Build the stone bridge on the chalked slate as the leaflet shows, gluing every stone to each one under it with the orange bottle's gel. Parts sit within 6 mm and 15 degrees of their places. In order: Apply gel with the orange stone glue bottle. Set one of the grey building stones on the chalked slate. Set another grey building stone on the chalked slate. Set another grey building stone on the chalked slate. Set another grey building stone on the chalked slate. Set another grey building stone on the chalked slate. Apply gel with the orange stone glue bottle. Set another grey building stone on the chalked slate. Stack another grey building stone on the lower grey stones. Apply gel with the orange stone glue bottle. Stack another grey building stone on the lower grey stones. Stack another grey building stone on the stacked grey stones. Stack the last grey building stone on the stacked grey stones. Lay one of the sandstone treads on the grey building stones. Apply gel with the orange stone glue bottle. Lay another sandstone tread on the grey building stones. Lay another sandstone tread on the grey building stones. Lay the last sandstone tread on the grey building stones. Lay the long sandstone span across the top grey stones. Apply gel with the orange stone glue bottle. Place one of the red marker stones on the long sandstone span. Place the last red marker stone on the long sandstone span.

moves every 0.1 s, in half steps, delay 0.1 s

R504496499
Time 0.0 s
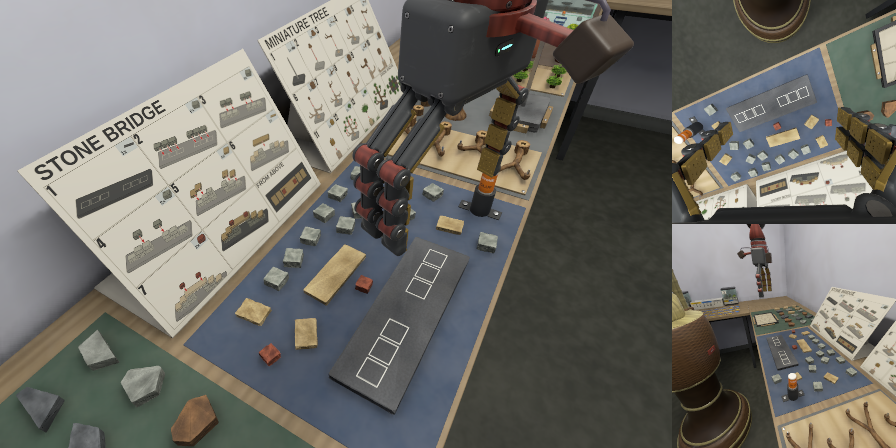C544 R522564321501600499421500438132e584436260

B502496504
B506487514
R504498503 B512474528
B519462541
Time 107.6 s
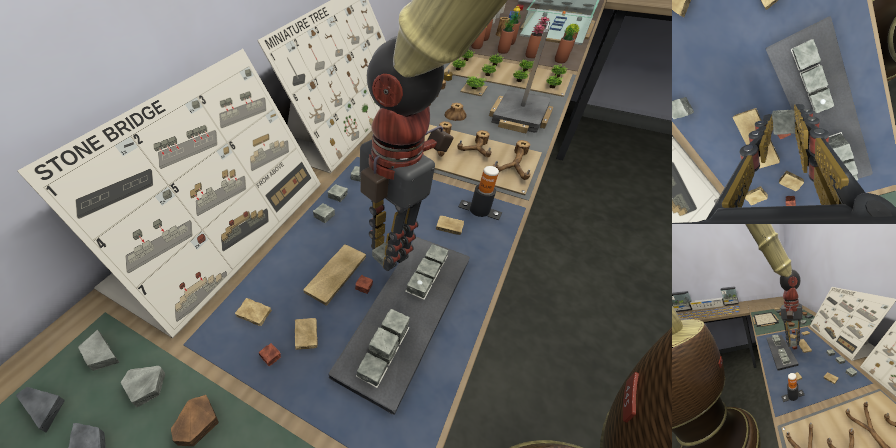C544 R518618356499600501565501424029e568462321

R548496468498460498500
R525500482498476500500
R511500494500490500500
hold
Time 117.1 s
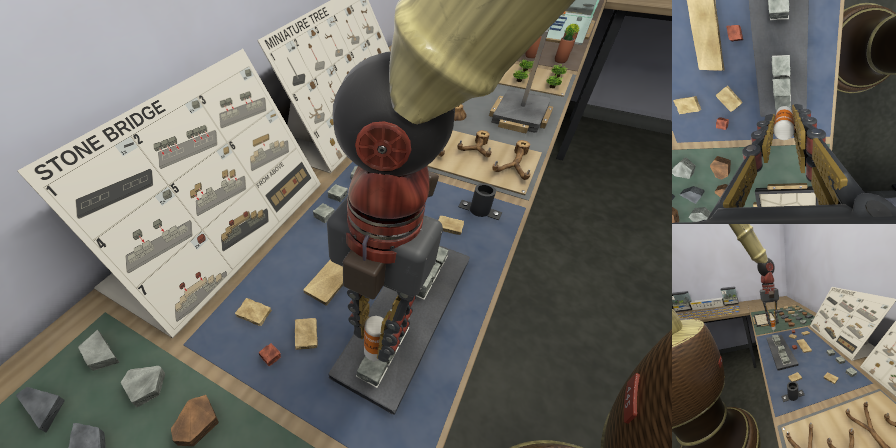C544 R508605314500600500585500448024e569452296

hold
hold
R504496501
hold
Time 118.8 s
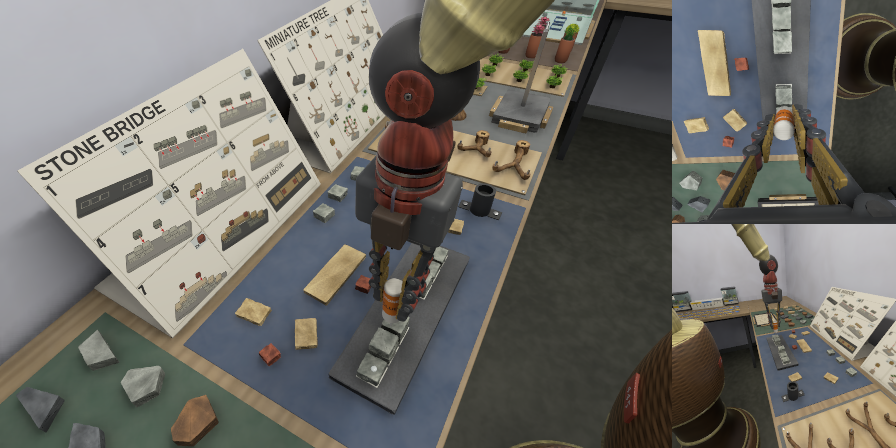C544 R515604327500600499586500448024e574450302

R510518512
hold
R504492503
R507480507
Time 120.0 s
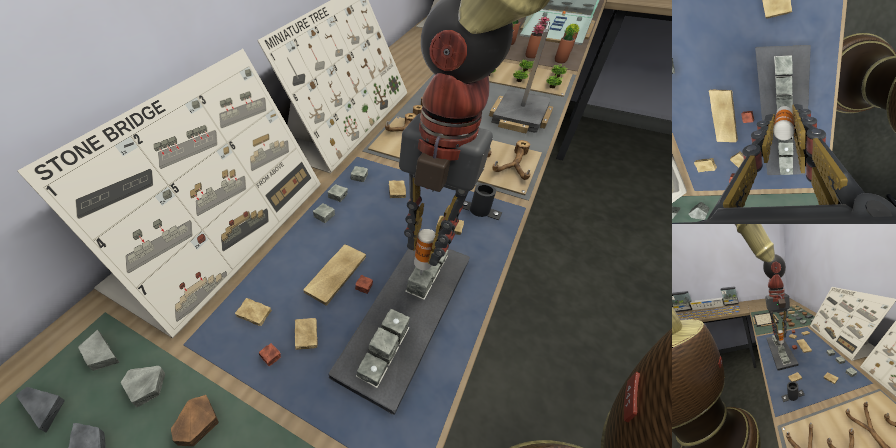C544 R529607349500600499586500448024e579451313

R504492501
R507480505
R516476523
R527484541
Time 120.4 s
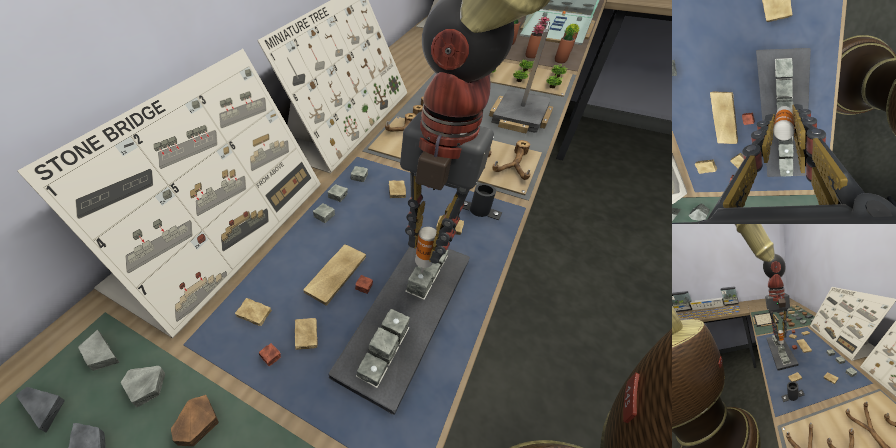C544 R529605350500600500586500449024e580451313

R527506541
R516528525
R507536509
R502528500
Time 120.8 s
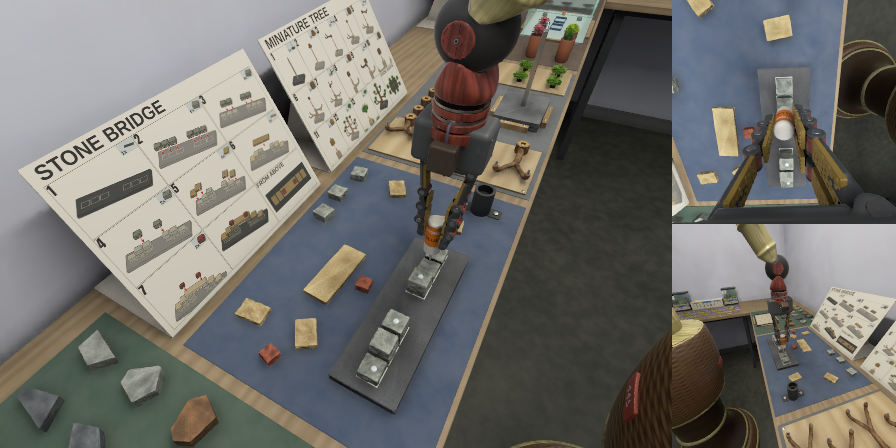C544 R533608357500600499586500448024e581452317

R500514498
R503504496
R502488498
R504474499
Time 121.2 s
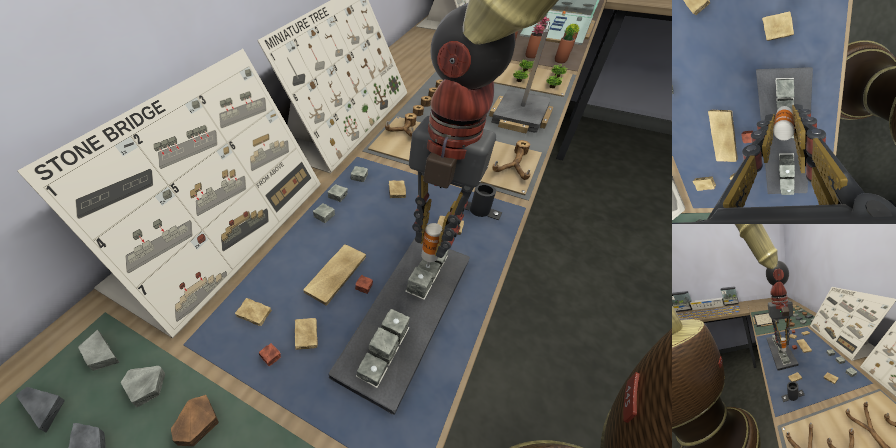C544 R533611357500600500586500448024e579454319

R502472500
R502482500
hold
hold
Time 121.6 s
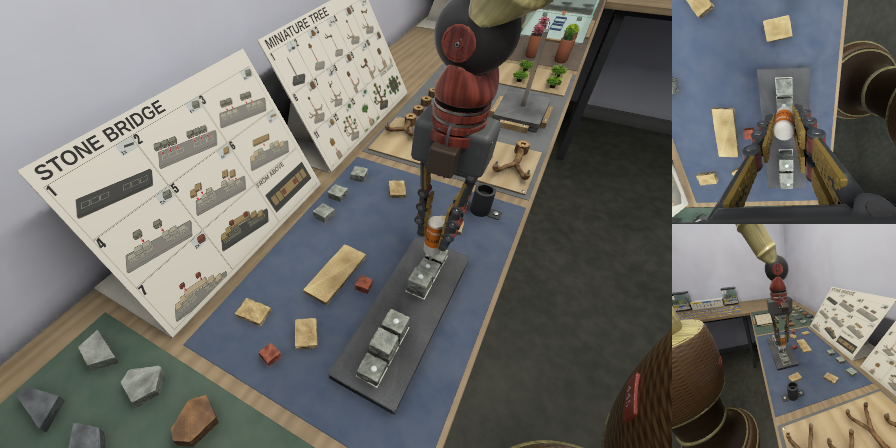C544 R533607357500600500586500448024e581452318

R504498503
R512492512
R526484527
R542474548
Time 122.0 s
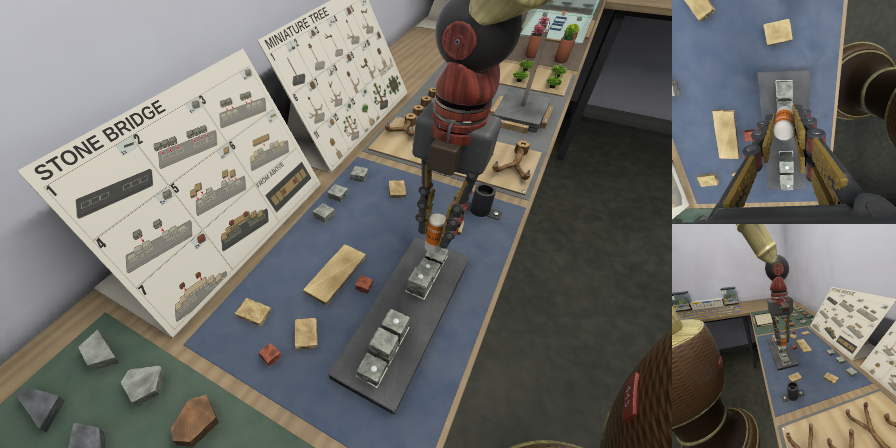C544 R535607358500600500586500448024e581452318

R557468567
R564464576502502498500
R564462576
R564462574
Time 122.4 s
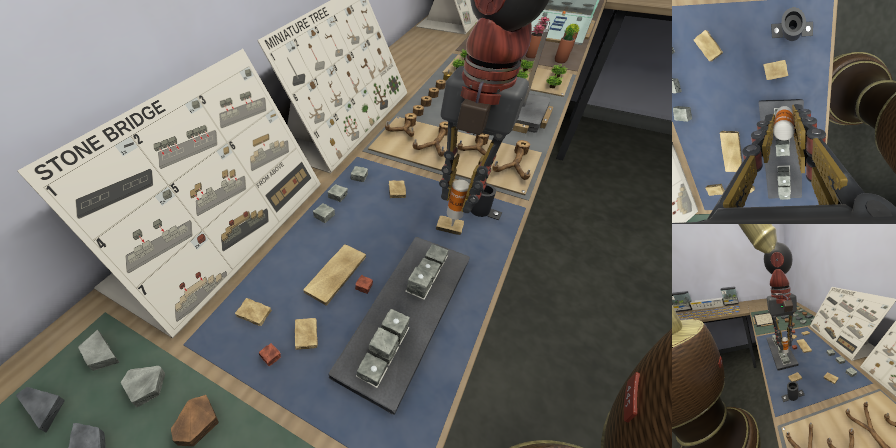C544 R546601372499600500585500448024e589450321

R564462576
R564464576
R562470574
R554498564
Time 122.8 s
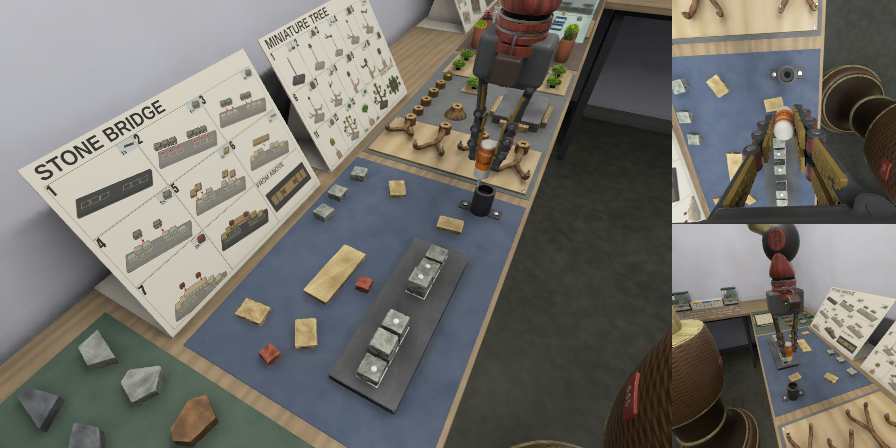C544 R561593390499600500585501448024e598448327

R544532548
R524564526
R507576507
R500564498
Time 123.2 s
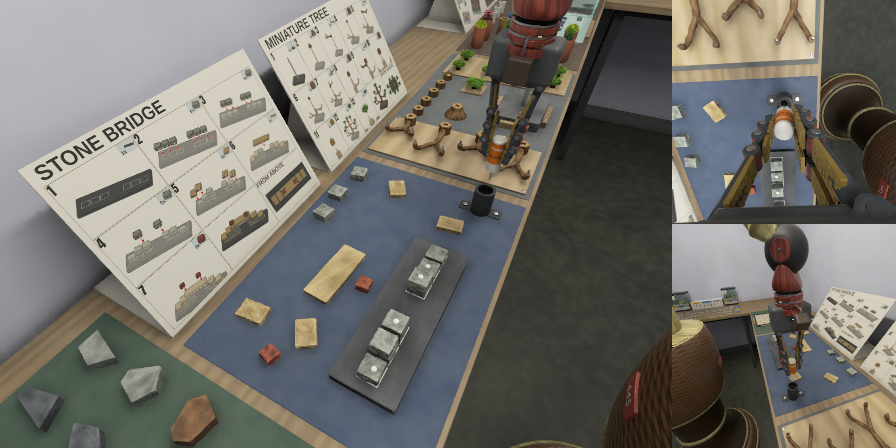C544 R566604397500600499585500448024e597454336

R499542494
R501518496
hold
hold
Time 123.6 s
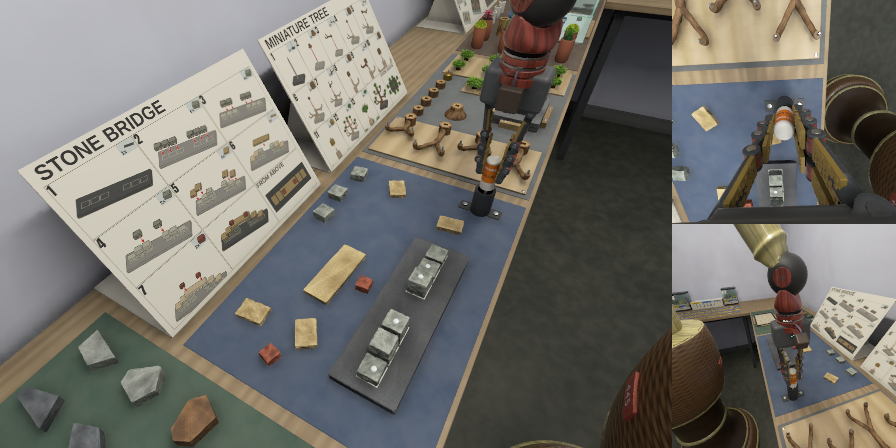C544 R567610397500600500585500448024e595457339

hold
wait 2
R499496496
R499496494
hold
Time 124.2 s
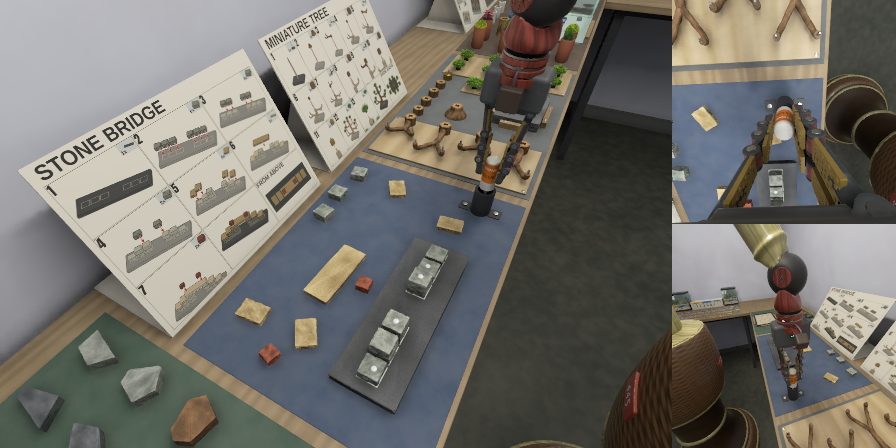C544 R566610397500600500585500448024e595457339

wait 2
R500498498
R500500498
R500504498
R501506496
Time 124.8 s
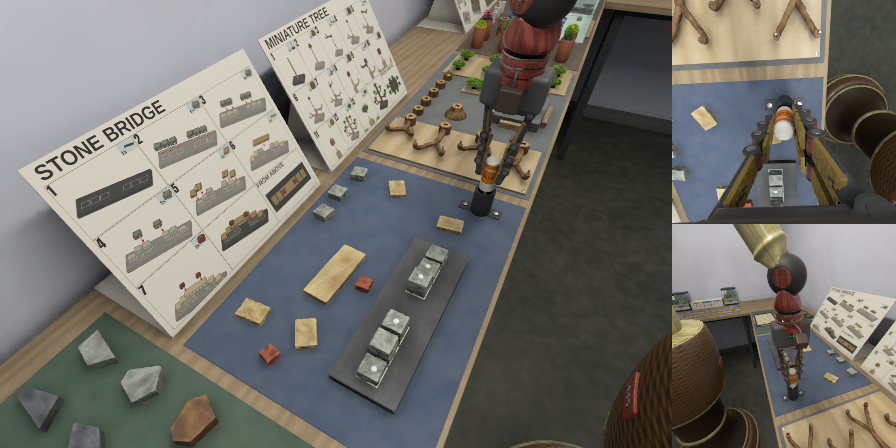C544 R566611397500600500585500448024e595458339

R501508496
R501508496
R500508498
R500508498
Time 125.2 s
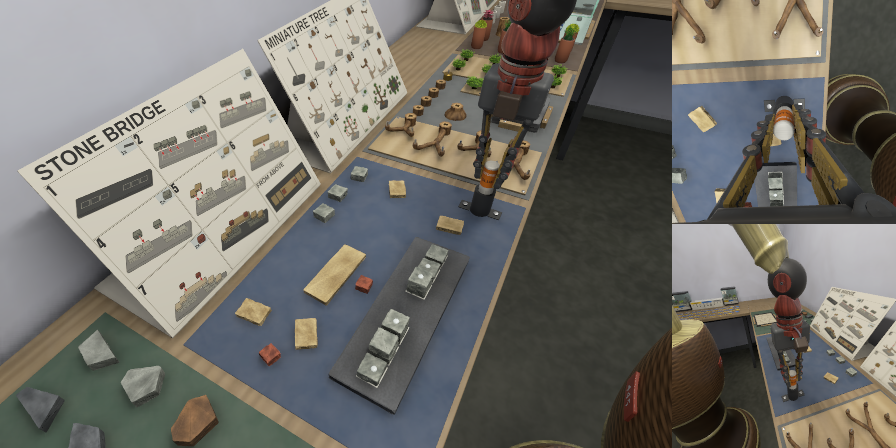C544 R566613396500600500585500448024e595459340

R500508498
R500508498
R500504498
hold
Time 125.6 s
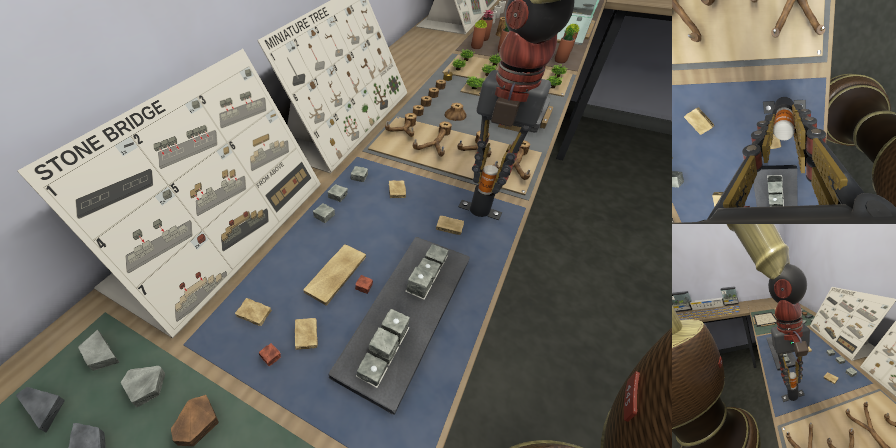C544 R566615396500600500585500448024e594460341

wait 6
R500496498500500500519
hold
hold
hold
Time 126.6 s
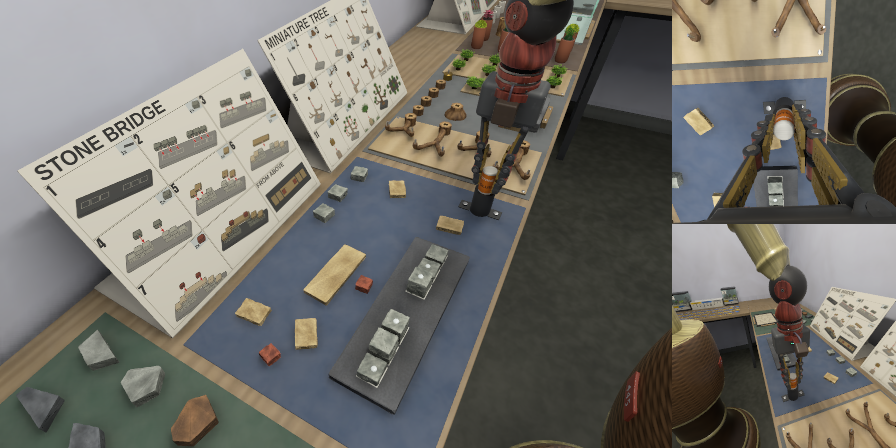C544 R566616396500600500585500448025e594461342

hold
hold
hold
hold
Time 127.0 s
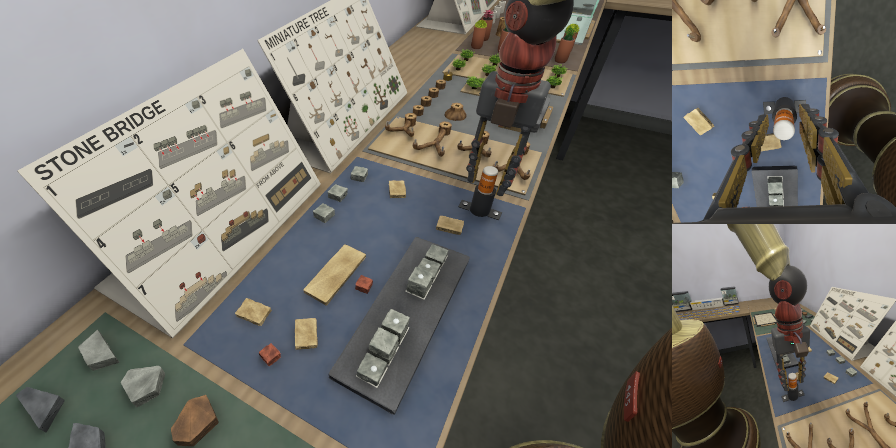C544 R566616397500600500585500448043e594460342

R503492496
R503476496
R500454498
R498426498
R489414496500502500500
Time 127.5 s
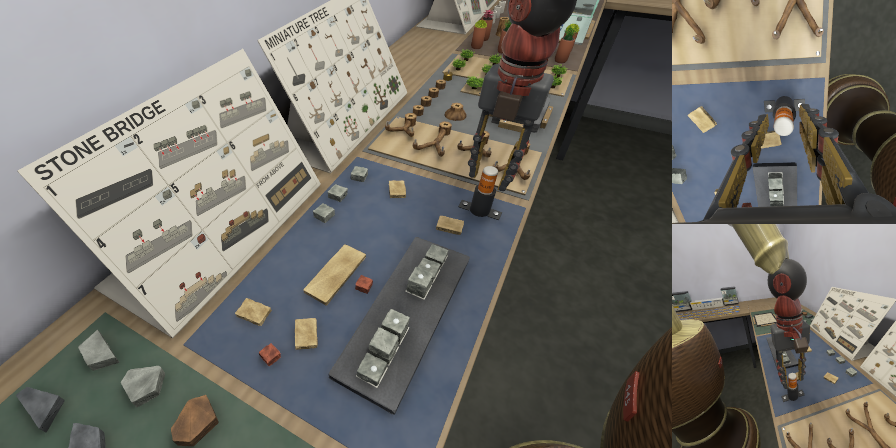C544 R566611397500600500585500448043e595458339

R454440496500504500500
R419480496498504500500
R399514497498504500500
R394526500500504500500
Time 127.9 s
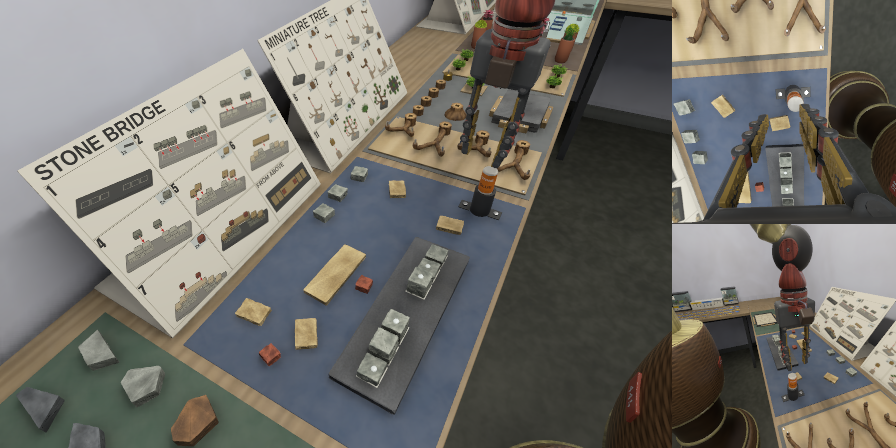C544 R558600396500600500584500446043e593454334

R399532497500506502500
R402532493500506502500
R403532495
R401534497502504502500
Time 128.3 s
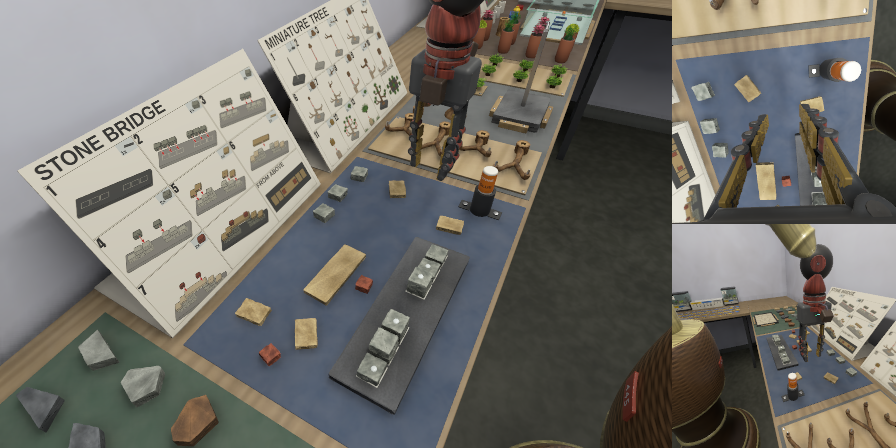C544 R536607397501600500582499443043e581461338

R401536497502506502500
R401536495500506502500
R401534497500504502500
R403532497502504502500
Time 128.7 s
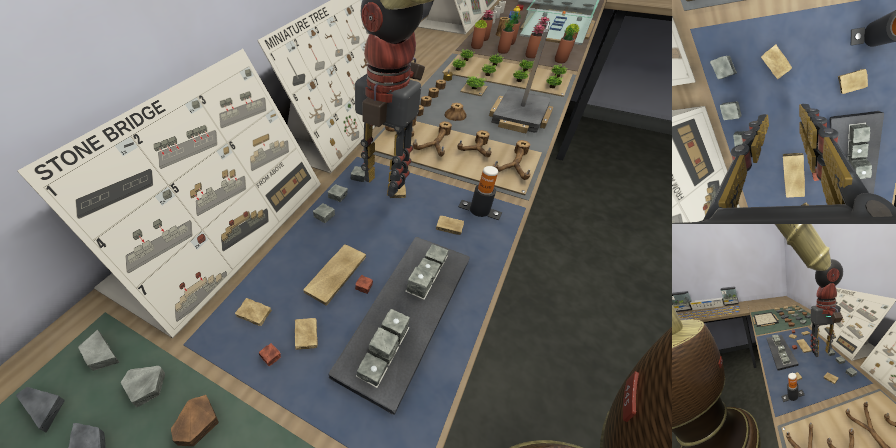C544 R515614396501600500580499440043e567472341

R407532496502504502500
R417528498502504502500
R441524498500504502500
R466516498
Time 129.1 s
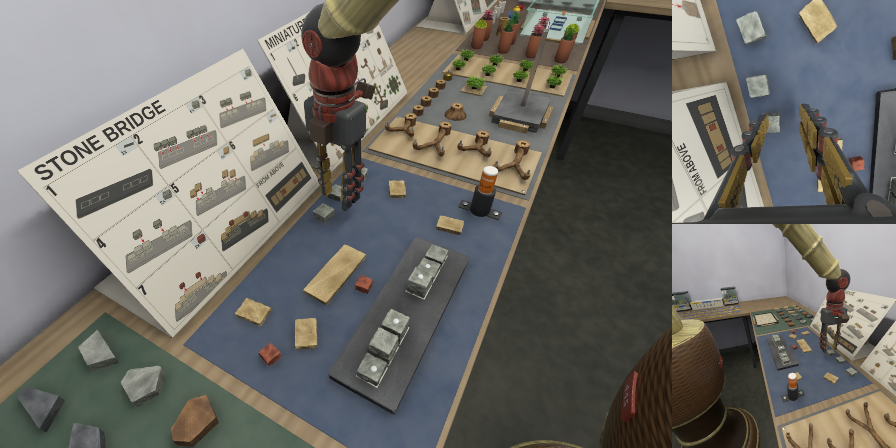C544 R496622396501600500578499438043e555484342

R488508500
hold
hold
R502496498
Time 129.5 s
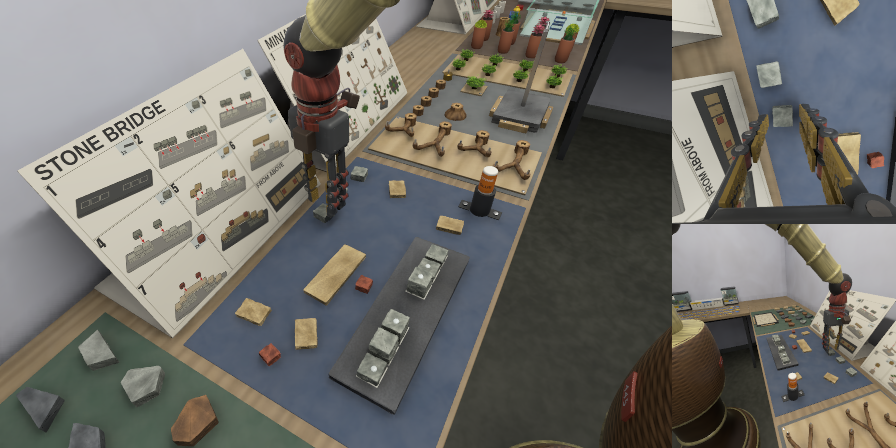C544 R491625397501600500578499437043e553488343

hold
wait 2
R504496501
hold
hold
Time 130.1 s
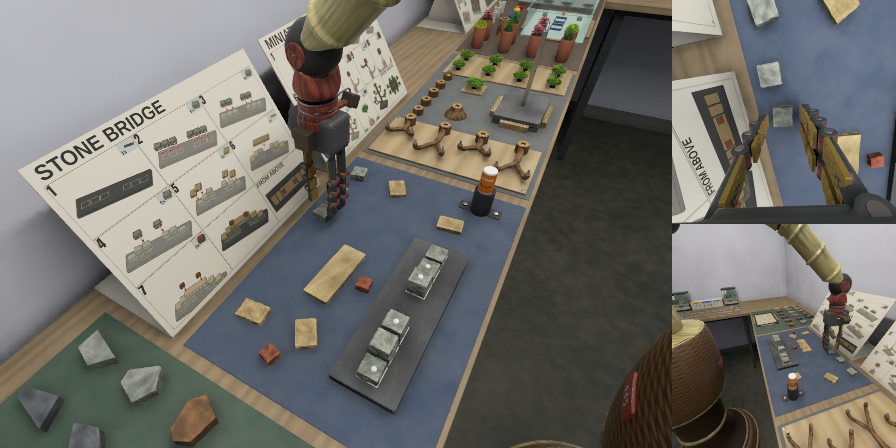C544 R491625397500600500578500437043e553488343

hold
R502512500
R502528502
R504530503
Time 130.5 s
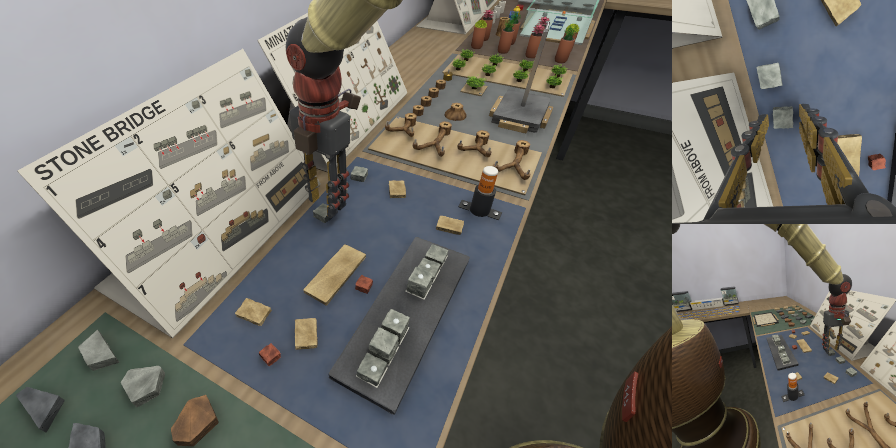C544 R491627397500600500578499437043e552490344

R502518502
R502506500
hold
hold
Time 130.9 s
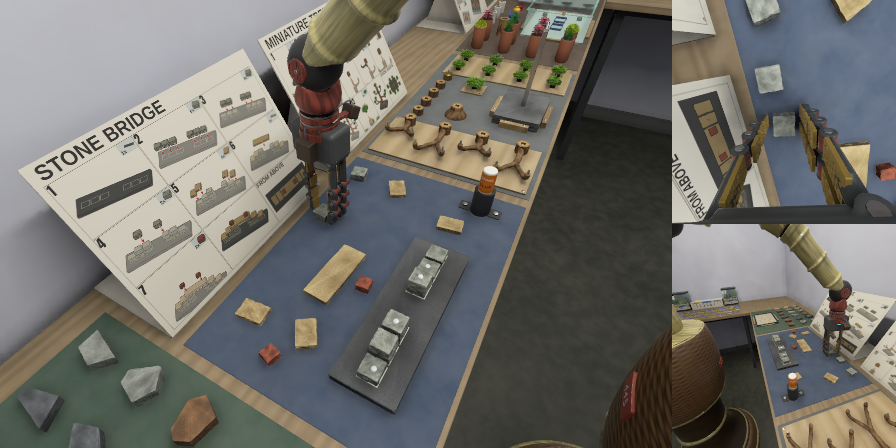C544 R491631397500600500578500437043e552492345

hold
R500496498500502500480
hold
R502496498
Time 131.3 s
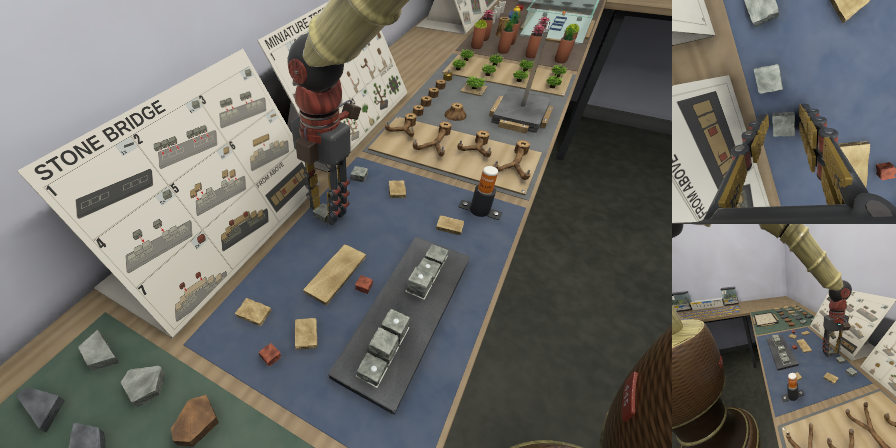C544 R491630397500600500577500436043e552492344

hold
hold
hold
hold
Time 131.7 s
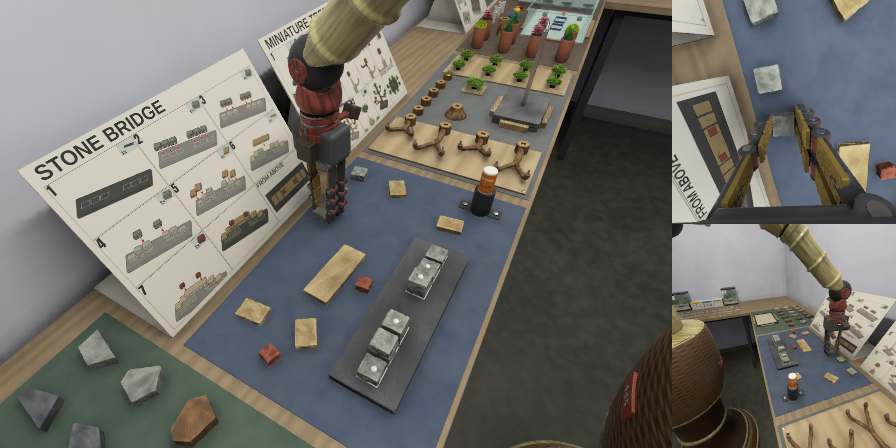C544 R491630397500600500577500436030e552492344

hold
hold
R500498498502500502493
R500494498502500502504
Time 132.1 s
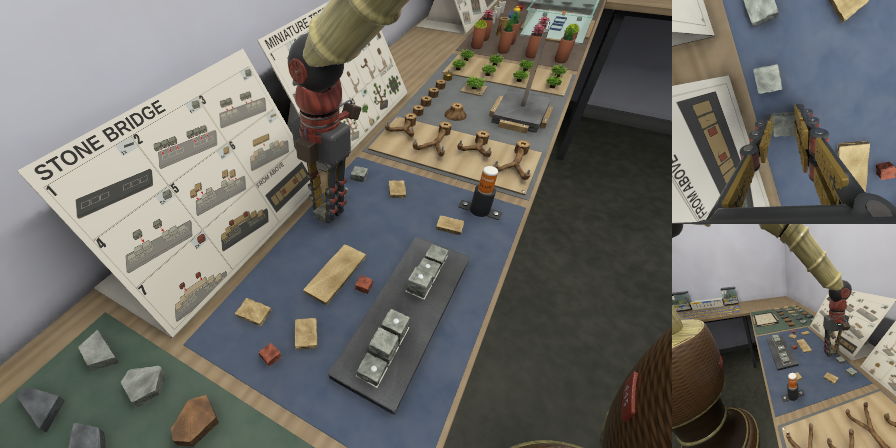C544 R491630397500600500577500436029e552492344

R502476498500498500500
R507454495
R526440476500498500500
R553442452500496500500
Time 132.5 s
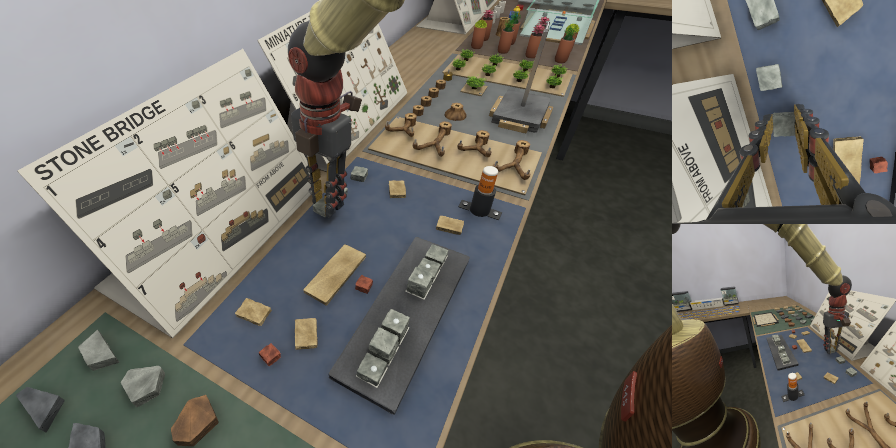C544 R492625397500600500578500437029e553488343

R573456433500492500500
R580472427498492500500
R582484423498492498500
R582484425498492498500
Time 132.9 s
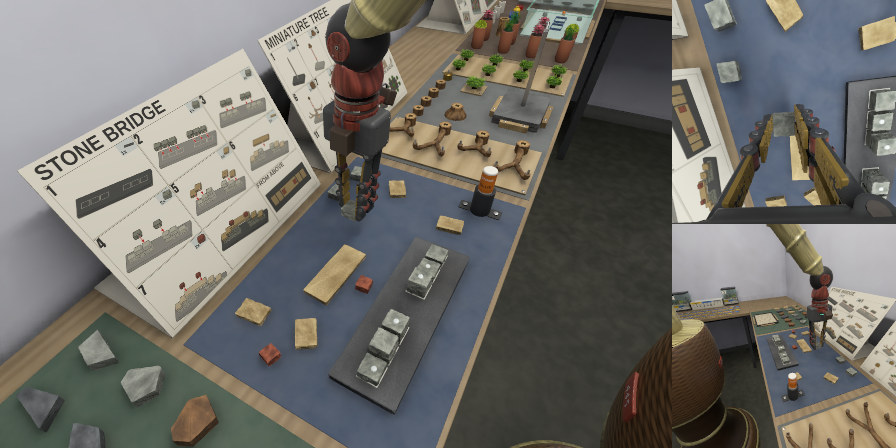C544 R509617381499600501581501441029e564470333

R584484423498492498500
R584486423498494498500
R582492425498494498500
R575500432498494500500
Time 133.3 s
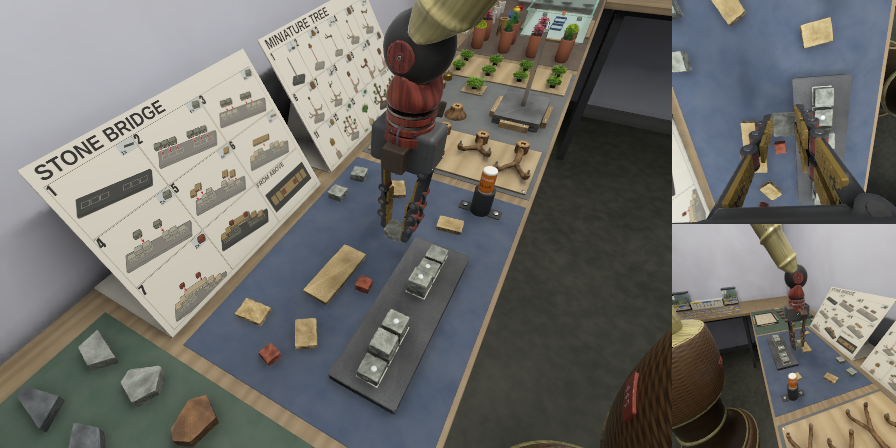C544 R524615367499600501584501445029e571462326

R555508451500494500500
R534512469
R515508486
R507502495498500498500
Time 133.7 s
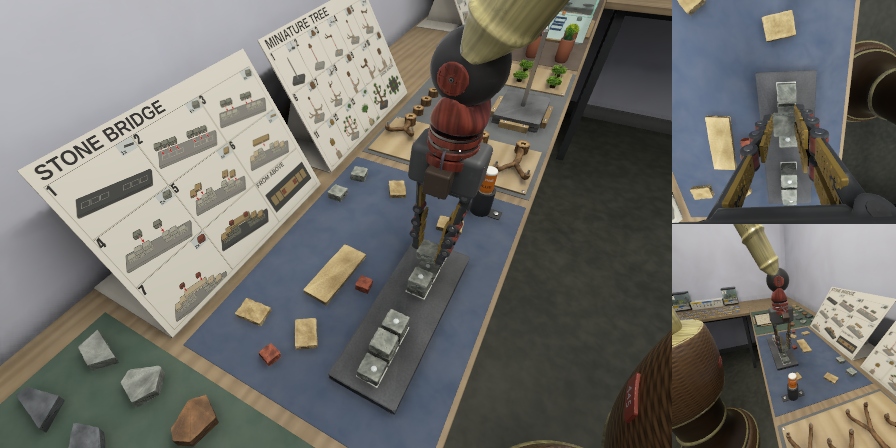C544 R534617357499600501585501448029e576458321

hold
hold
hold
hold
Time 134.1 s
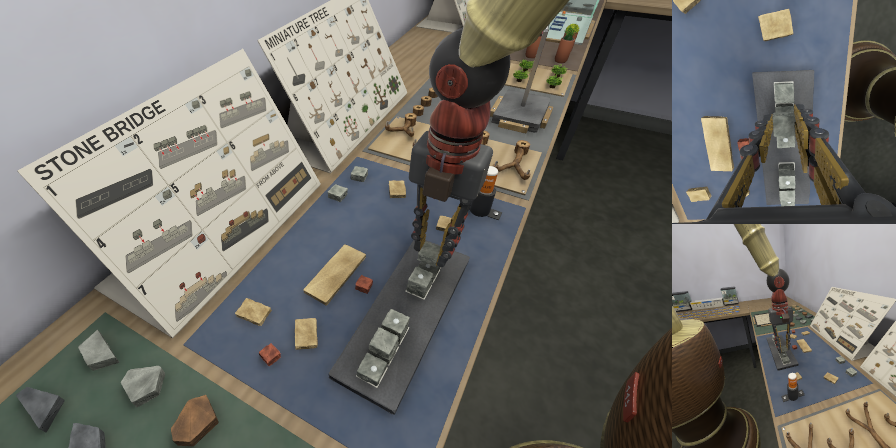C544 R534617357500600500585500448029e576458322

R502510498
R504522499
R504526499
R502520500
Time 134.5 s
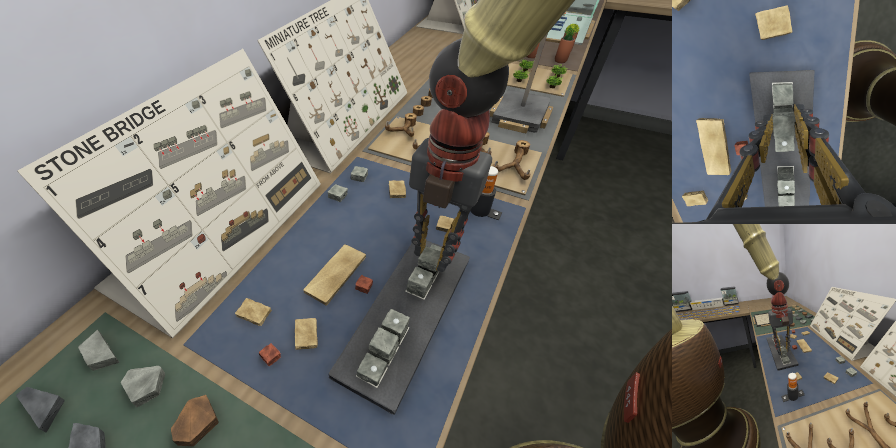C544 R534621357500600500585500448029e574460323

R502514498
R502508498
hold
R502500500500500502500
